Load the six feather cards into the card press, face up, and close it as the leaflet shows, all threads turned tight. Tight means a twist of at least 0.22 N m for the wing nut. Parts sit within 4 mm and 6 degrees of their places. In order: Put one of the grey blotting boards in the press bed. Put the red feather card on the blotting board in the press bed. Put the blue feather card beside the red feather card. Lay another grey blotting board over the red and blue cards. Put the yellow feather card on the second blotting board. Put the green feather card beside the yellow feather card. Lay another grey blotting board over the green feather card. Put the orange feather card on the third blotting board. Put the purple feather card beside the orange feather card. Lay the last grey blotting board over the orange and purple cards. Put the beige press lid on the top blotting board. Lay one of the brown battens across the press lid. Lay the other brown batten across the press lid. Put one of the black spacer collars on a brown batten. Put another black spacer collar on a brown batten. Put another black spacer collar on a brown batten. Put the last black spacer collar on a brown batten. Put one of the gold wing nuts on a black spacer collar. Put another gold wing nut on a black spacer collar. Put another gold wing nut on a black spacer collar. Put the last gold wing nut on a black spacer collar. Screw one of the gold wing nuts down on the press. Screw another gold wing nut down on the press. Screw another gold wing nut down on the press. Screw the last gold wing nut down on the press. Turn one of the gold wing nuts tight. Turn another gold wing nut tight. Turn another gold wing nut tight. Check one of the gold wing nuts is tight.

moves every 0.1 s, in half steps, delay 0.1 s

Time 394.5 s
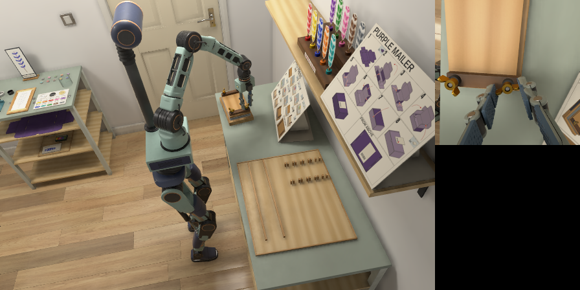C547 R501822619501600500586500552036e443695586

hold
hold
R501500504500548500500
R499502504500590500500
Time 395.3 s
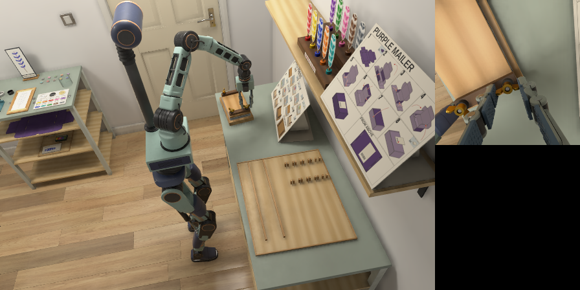C547 R501822619500600499600500506036e439697590

hold
R502502502502550500500e486508516
R502502502502590498500
R502502502500564498500
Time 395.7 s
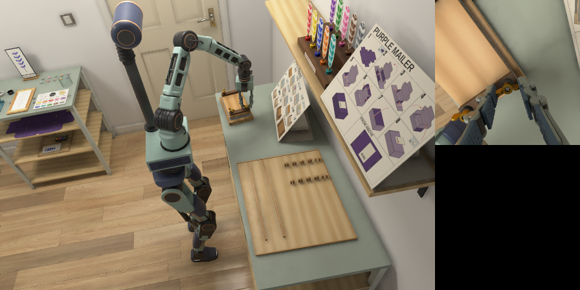C547 R501822619500600500598500481036e438698591

R502500502498524500500
hold
hold
R502500502500550498500
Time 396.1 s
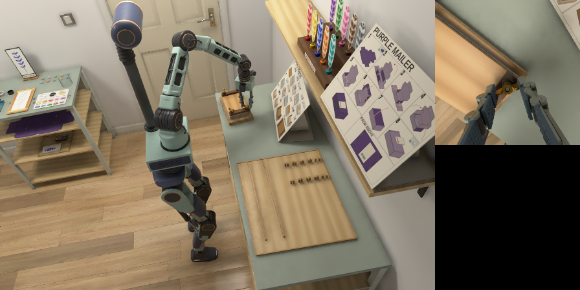C547 R501822619500600499593500463036e436699594

R500500502500592498500
R500500502500566498500
R500500500500524498500
hold
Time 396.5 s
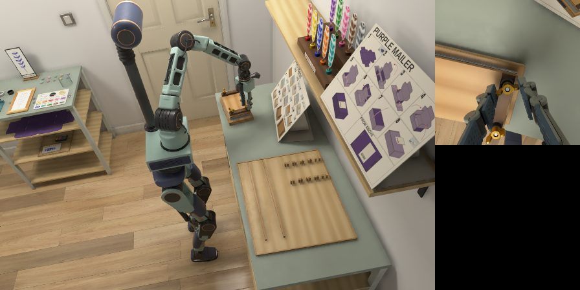C547 R501822619500600500568500427036e433701596

hold
R500500502500536500500
R500500502500564500500
R500500502500546500500
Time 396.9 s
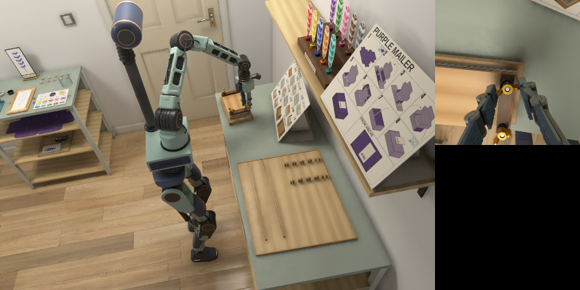C547 R501822619500600500553500416036e432702597

hold
R498500500500504500500
hold
R498500500500500500511
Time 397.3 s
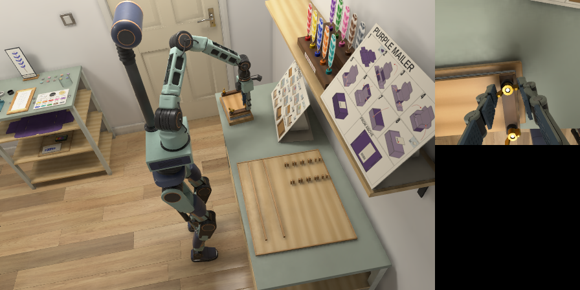C547 R501822620501600500542500409036e431703599

hold
hold
hold
R500500500500492500500
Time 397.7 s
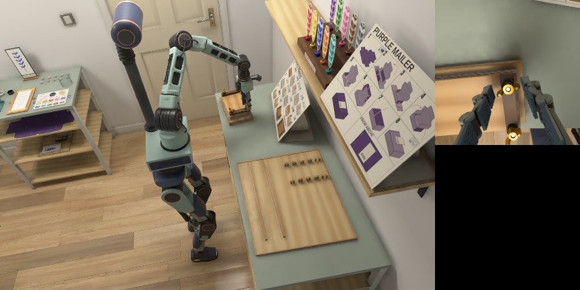C547 R501822620501600500542500409047e430703599

R500500500500452500500
R502500498500406502500
R502500498500384502500
R502500500500382500500
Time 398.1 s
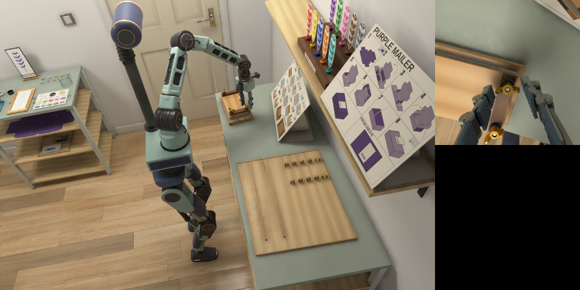C547 R501822620500600500578500438047e433701596

R498500502500382500500
R500500502500382500500
R500500500500382500500
R500500500500384500500
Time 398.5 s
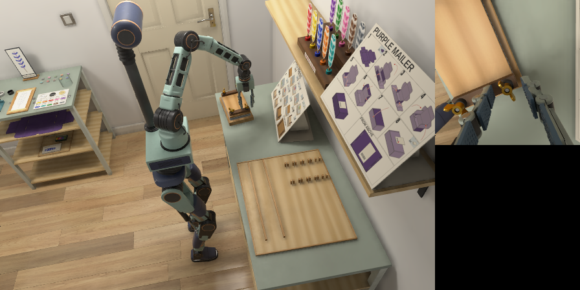C547 R501822620501600500597499523047e439697589

R500500500500382502500
R500500502500384502500
R500500500500384500500
R498500500500382500500e522494477
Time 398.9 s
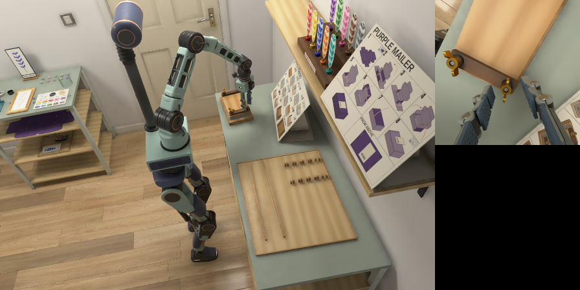C547 R501822620501600500543500590047e446695583

R498500500500382500500
R500500502500390502500
R500500500500432502500
R500500500
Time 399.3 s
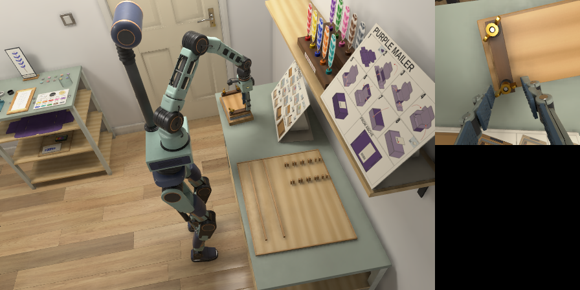C547 R501822620501600500463500593047e451694578

R498500500500496500500
R500500500
hold
R500500500500500500500
R500500498502488500500
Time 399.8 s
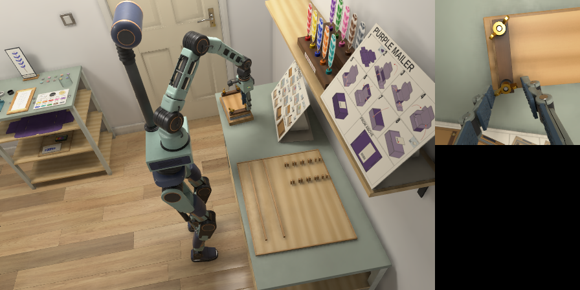C547 R501822620501600500458500591047e451694577

R501500496502478500500
R501500496500484500500
R500500500500494500479
hold
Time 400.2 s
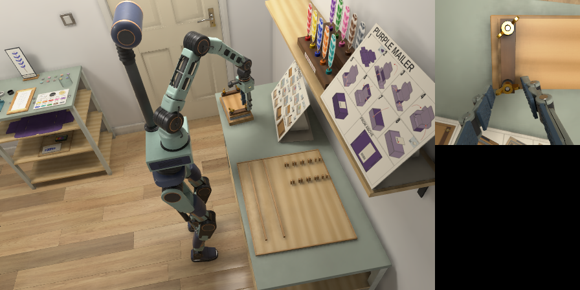C547 R501822619501600501449500586047e452693576

R500500500
hold
hold
hold
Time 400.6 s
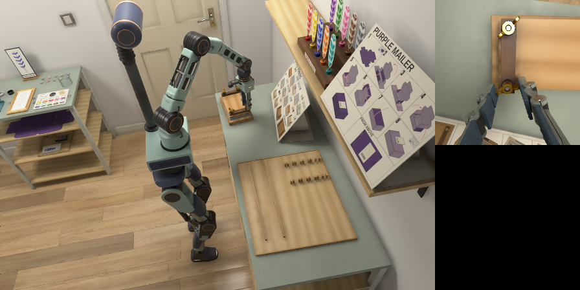C547 R501822619501600501448500586037e452693575

R500500500500508500500
R500500500500550500500
R500500500500588500500
R500500500500566500500
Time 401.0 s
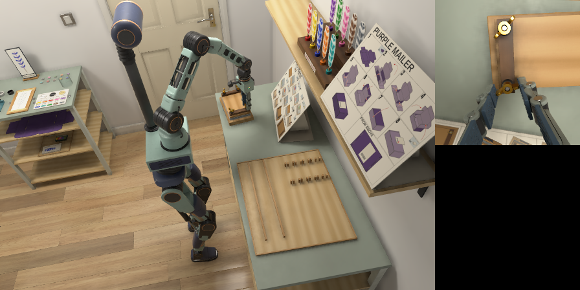C547 R501822619501600501462500592037e451693576

R500500502500524500500
hold
hold
R500500502500498500516
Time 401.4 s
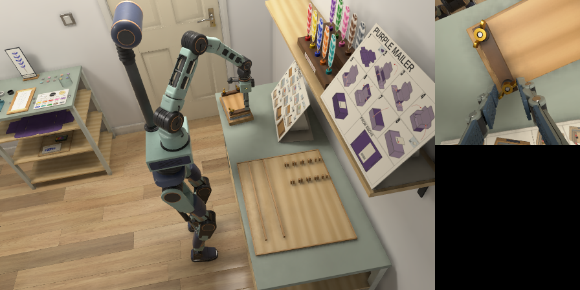C547 R501822619500600501491499600034e450693578

hold
R500500500
hold
hold
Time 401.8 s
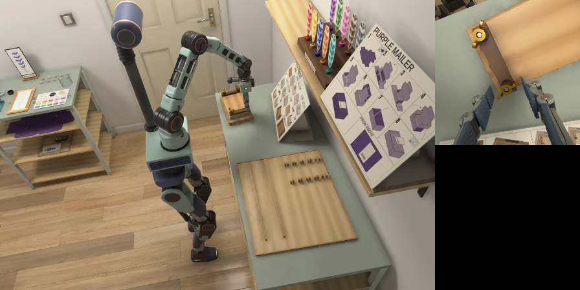C547 R501822620500600501490499600050e450694579

hold
R495472503500482500500
R490446511500458500500
R478438523500432498500
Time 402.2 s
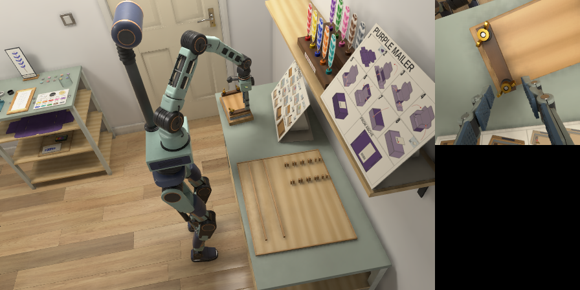C547 R500818620500600501480499598050e449692577

R469448536500414500500
R463454543498404500500
R461458545498402500500
R454468550500404500500
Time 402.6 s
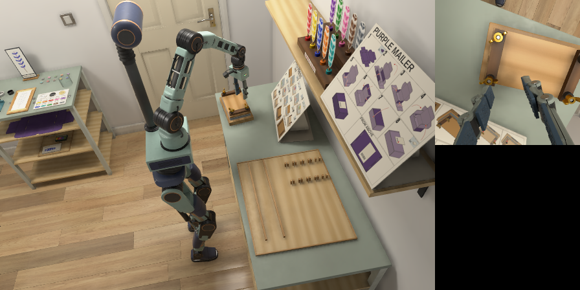C547 R493807628501600500424501565050e446688572

R454478552500404500503
R454490554500402500500
R452502556500400502500e503512519
R452514556500402502500
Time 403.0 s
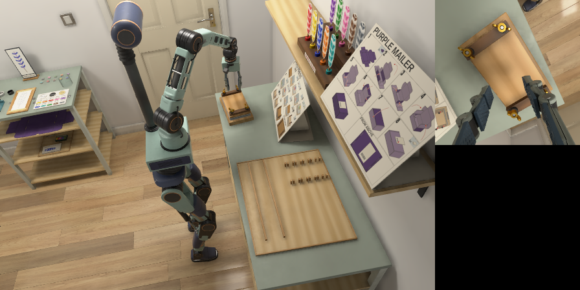C547 R483803640501600501400501497053e446688573

R452524554500402500500
R456534550500402500500
R461540545502402500500
R466548542502402500500
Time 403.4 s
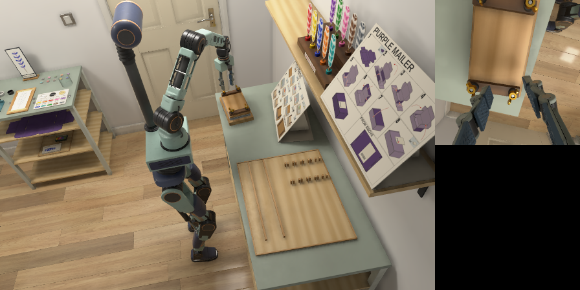C547 R473809651501600500429500430053e448693579

R471550536502410500500
R478552525500432500500
R490548511500460500500
R497528504502482500500
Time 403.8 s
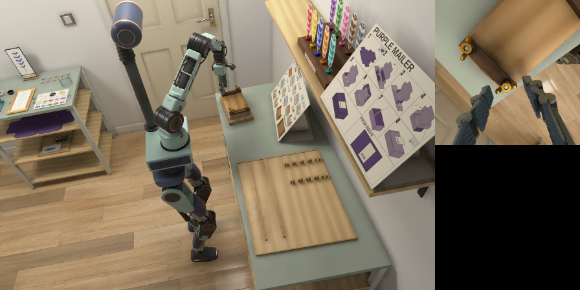C547 R467820658500600500480500402053e453701585

R500508500
hold
hold
R500500500500500500474
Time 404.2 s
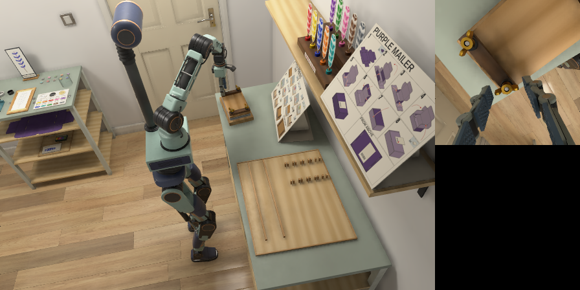C547 R467822658500600501485501401053e455703586

hold
hold
hold
hold
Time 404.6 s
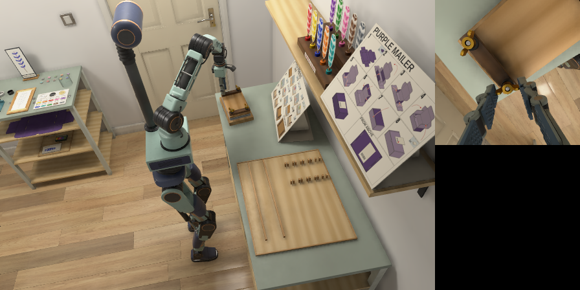C547 R467822658500600501485501401037e455703586

hold
R500500498500508500500
R500500498500542500500
R500500500498580500500
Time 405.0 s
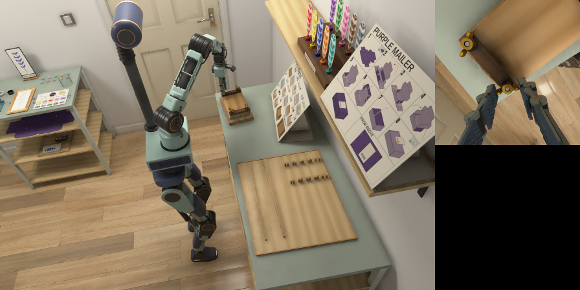C547 R467822658500600501479501402036e454703586

R500502500498598500500
R500502500500602500500
R500502500500602500500
R500500500500600500500
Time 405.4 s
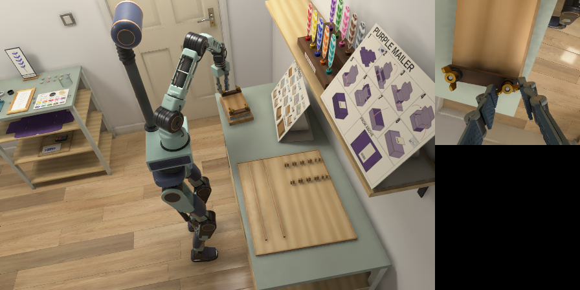C547 R467822658500600501420501440036e449701588

R500500502500600500500
R500500502500592500500
R500500502500556500500
R500500502500522500500
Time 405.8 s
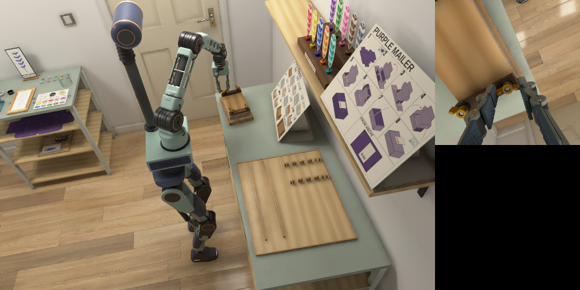C547 R467822658501600501400501505036e443700591

hold
hold
R500500502500548500500
R500502502500590500500
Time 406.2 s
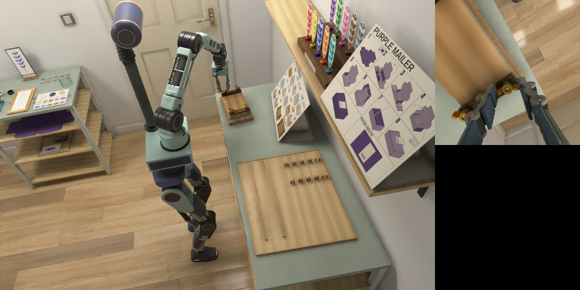C547 R467822658501600501401500514036e442700592

R500500502500566500500
R500500502500524500500
hold
hold
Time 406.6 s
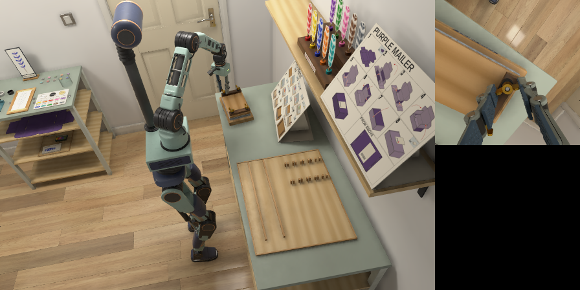C547 R467822658501600500414500551036e439700593

R500502502500550500500
R502502502500592500500e467504515
R502502502500568500500
hold
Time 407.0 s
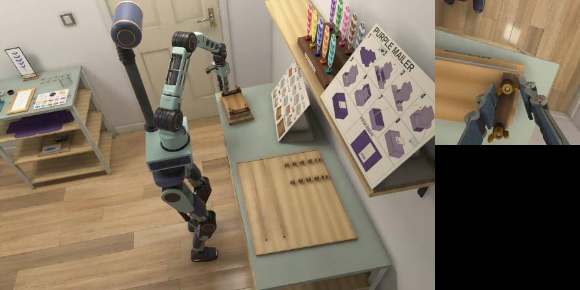C547 R467822658500600500441500580036e436701595

hold
hold
R502502502500550498500
R502502502500592498500
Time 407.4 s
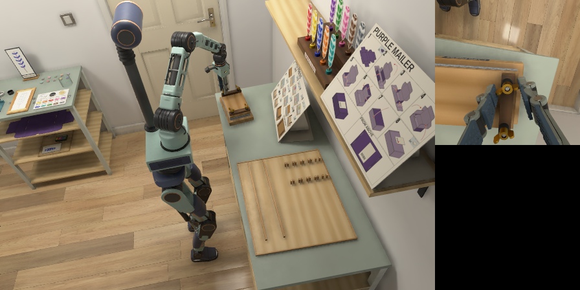C547 R467822659500600500448500586036e434701595

R502500502502568500500
hold
hold
hold
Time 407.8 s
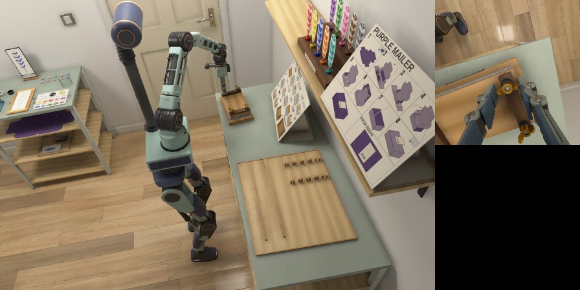C547 R467822658500600500485500599036e431701597

R502502502500550498500
R502502502500592498500
R502502502500568500500
R499502504500524500500
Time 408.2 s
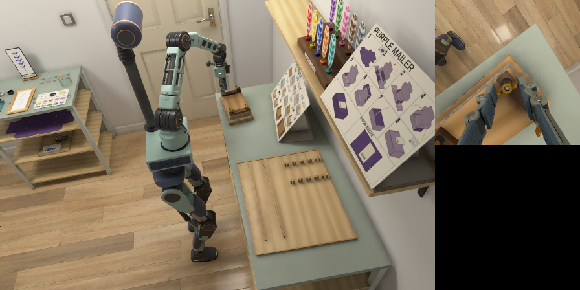C547 R468822658501600500525500597037e428702598

hold
R499500504
R499500504502500500514
hold
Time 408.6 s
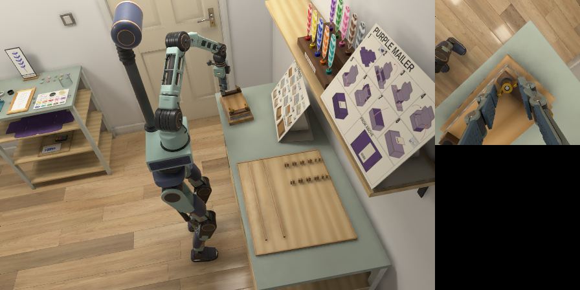C547 R468822658501600500530500595036e427702599

R500500502500498500500
hold
hold
R500502500
hold
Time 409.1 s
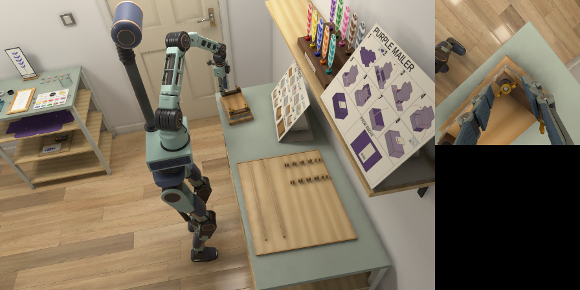C547 R468822659501600500530500596050e427702599

hold
hold
R500500500500500500497
hold
R498500498500478500500
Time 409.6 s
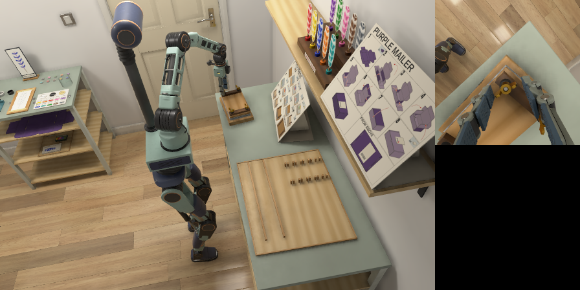C547 R468823659501600500530500596049e427702599

R498498498502438500500
R498498498502412500500
R498500498500406500500
R498500500500402500500
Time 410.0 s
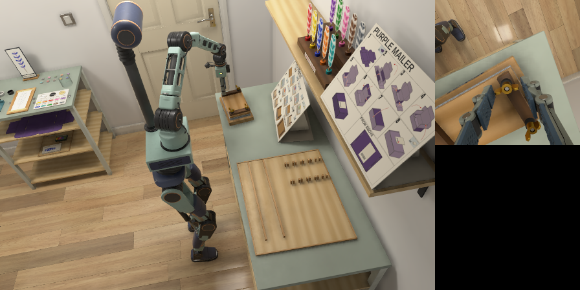C547 R467822658501600501491499600047e431701597

R500500500500404500500
R500500500500402500500
R500500500500402500500
R500498500500424500470
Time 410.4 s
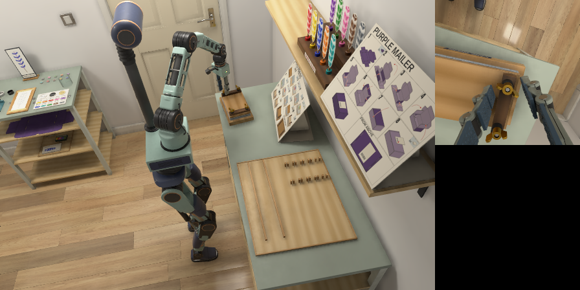C547 R467823658500600501426500567047e437700594

R500500500500464500500
hold
hold
hold
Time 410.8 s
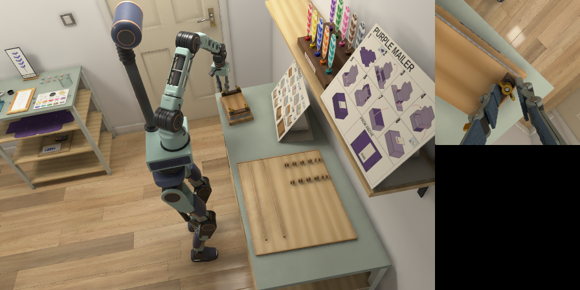C547 R467822658500600501407500538021e440700592

hold
hold
hold
R500500500500526500500
R500500500500548500500
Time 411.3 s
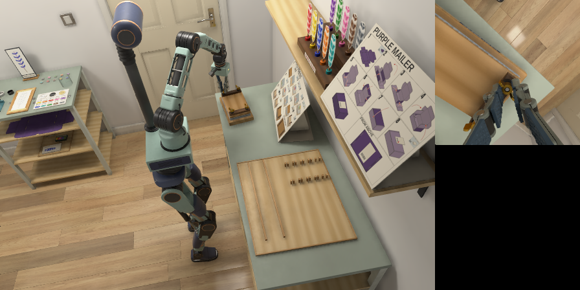C547 R467822658500600501409500541017e440700592

R500500500500534500500
R500500500500512500500
hold
hold
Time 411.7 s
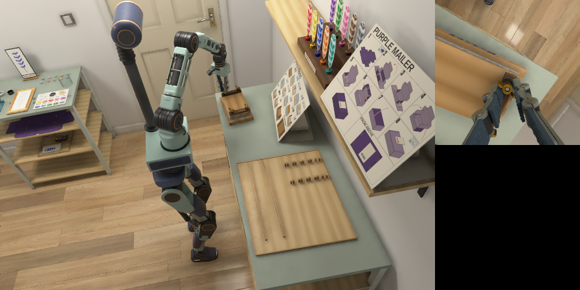C547 R467822658501600501418500558020e438700593

R498500500500508500500
R498500500500512500500
hold
hold
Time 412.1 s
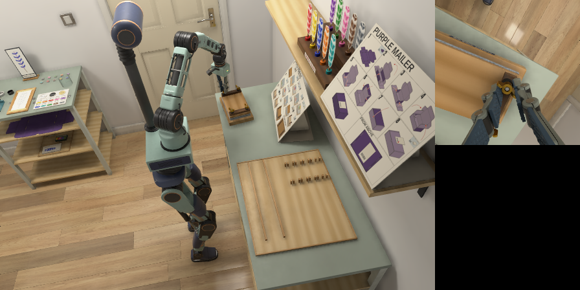C547 R467822659501600501420500560021e438700593

R500500498500506502529
hold
hold
hold
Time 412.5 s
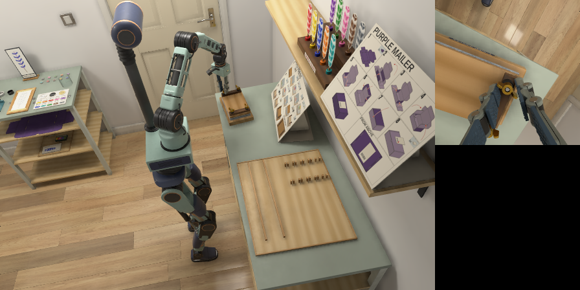C547 R467822658500600501421500562034e438700593

hold
hold
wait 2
R502480502500478500500
R506464503500454500500e502486486
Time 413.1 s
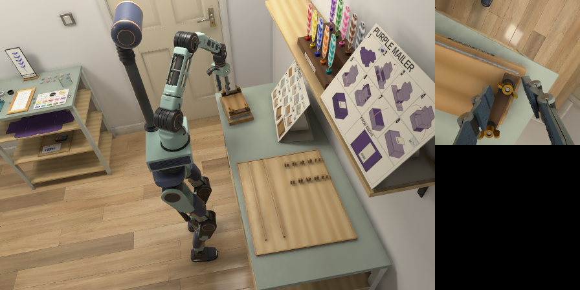C547 R467822658500600501422500562050e438700593

R514468502500430500500
R521486505500412500500
R527496506500402500500
R527500506500402500500
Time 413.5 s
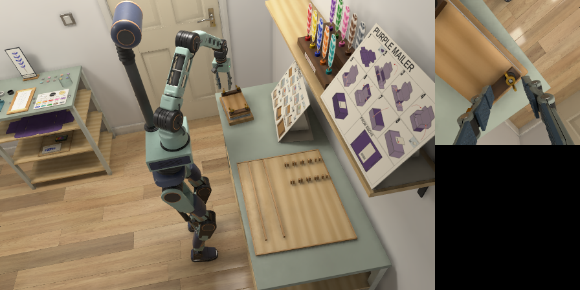C547 R470816659500600501401500517050e442699590

R527500506500398500500
R527500508502402500500
R527500506502400500500
R527502506500400498500
